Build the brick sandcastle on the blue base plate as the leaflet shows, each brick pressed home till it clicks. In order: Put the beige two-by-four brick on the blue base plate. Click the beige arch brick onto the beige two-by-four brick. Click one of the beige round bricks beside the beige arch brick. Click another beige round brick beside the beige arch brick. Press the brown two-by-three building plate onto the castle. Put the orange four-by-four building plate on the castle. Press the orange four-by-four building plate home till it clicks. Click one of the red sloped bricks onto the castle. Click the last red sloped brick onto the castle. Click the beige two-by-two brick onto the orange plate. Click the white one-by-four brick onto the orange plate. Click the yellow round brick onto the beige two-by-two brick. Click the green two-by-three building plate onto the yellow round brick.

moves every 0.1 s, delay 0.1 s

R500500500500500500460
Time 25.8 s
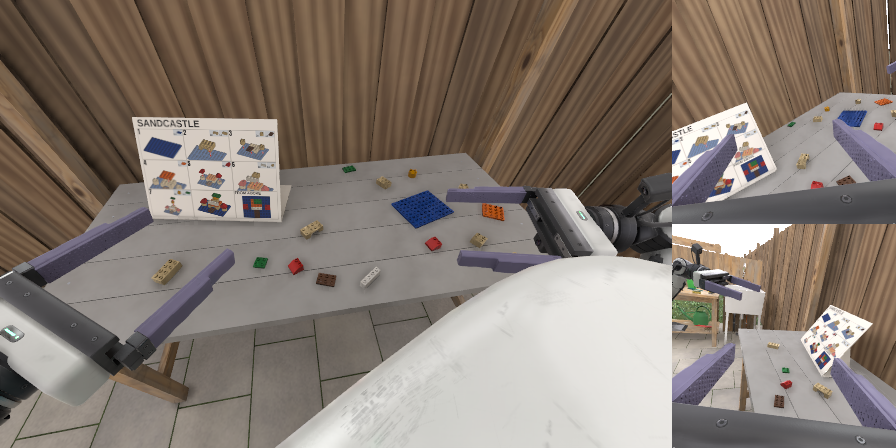C546 R547572319402512518518498598128e603594240 L451563305539514591590514459128e427611195

R494502503500500499460
R484505508500501498460
R472508513499501496500
R461511518498502494500
R455513521498502493464
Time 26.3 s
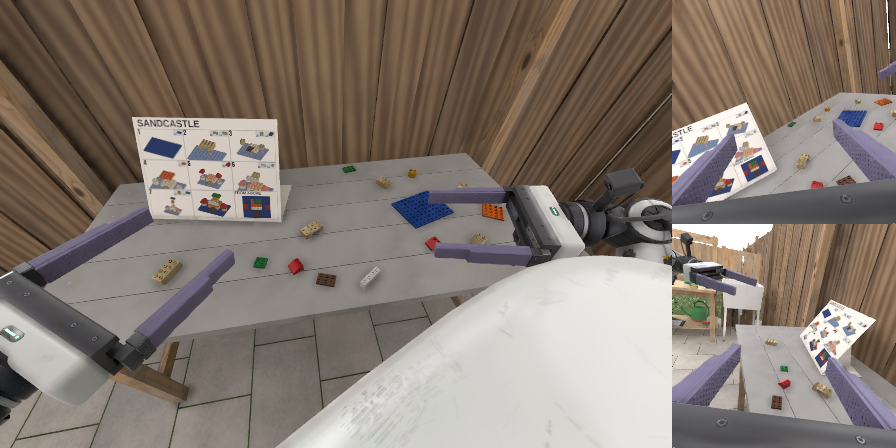C546 R536575325403518519519499598092e604595244 L451563305539514591590514459128e427611195

R453513522499502493500
R453513522499502493500
R453513522499503493500
R453513522498503493500
R453514521498502493500
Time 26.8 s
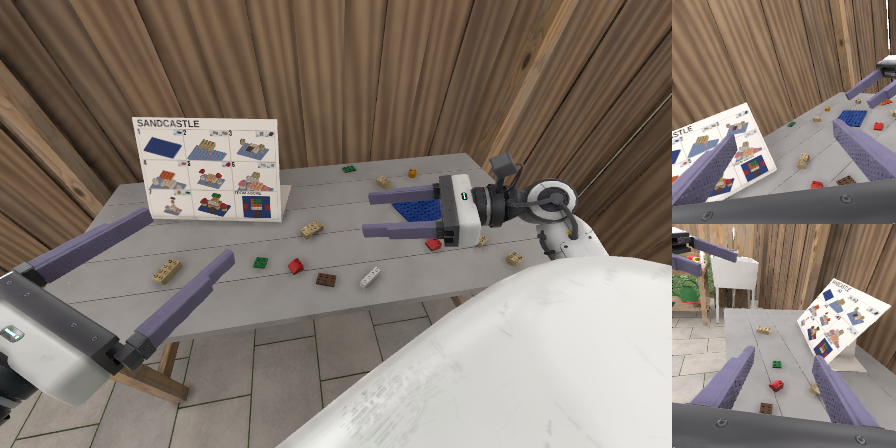C546 R510582337407531521522499598077e607594264 L451563305539514591590514459128e427611195

R452515518499502494500
R451515515499503494500
R450515511498502494500e479501545
R450516508498502495500e469508540
R450517505499502495500e461513532
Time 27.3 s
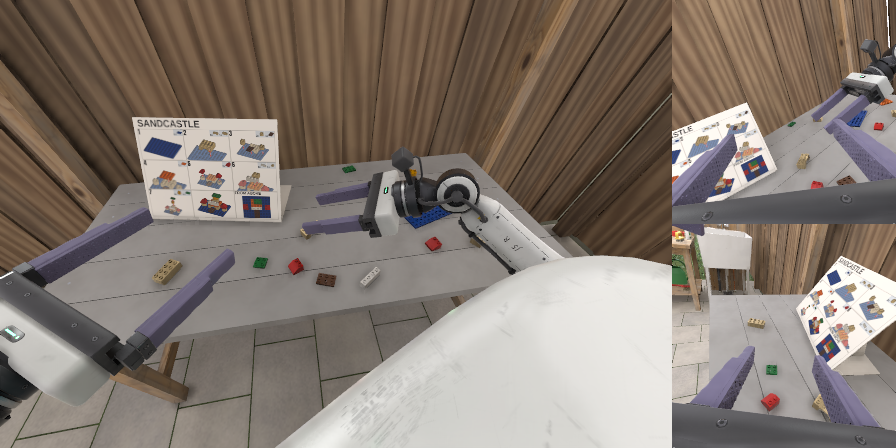C546 R483591344412542523525500597077e598594289 L451563305539514591590514459128e427611195

R450518502499502495500e455516524
R449518499499501496500e450517518
R449518498499501496500
R449518497498502496500
R449518497498502496500
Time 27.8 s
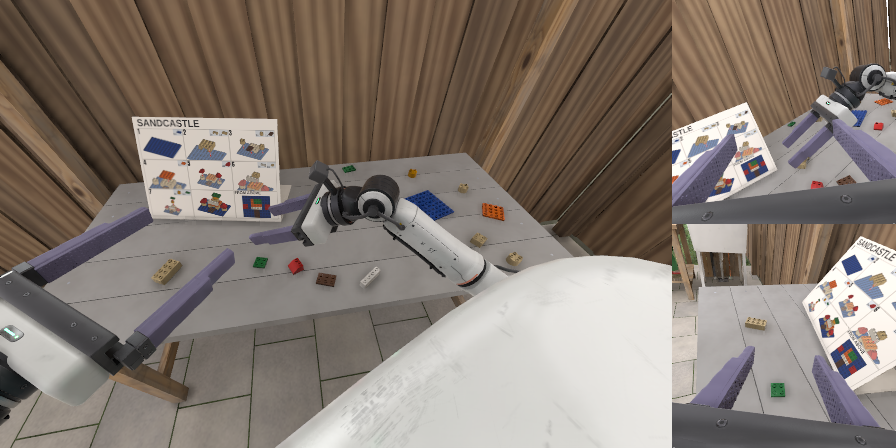C546 R455600344416549524527499596077e572602299 L451563305539514591590514459128e427611195

R449518497499501496500
R449518497499501496500
R449518497498501496500
R449518497498501496500
R449518497499501496500
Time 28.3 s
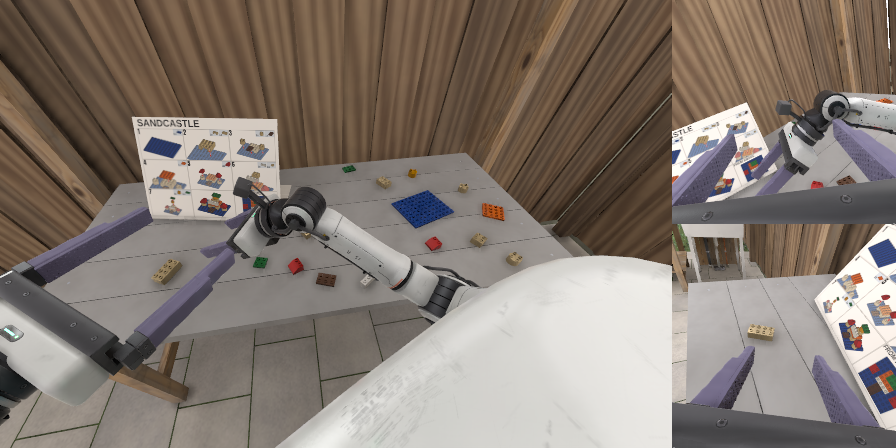C546 R427610342421556524529500596077e545603301 L451563305539514591590514459128e427611195

R449518497499501496500
R449519497498502496500
R449519497498502496500
R452521497499501496500
R457523496499501497500e462475501
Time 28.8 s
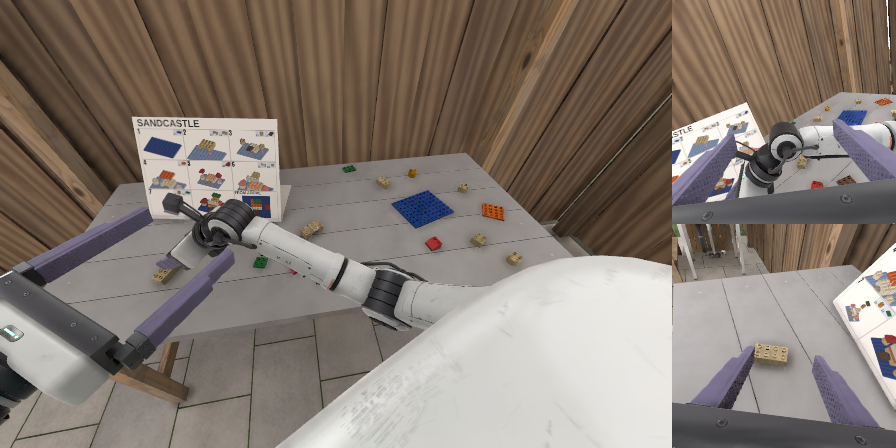C546 R400620341426562524531500595077e519595299 L451563305539514591590514459128e427611195

R468522497499501498500e474477506
R483518500e486484507
R494513500500500499500e495493505
hold
hold
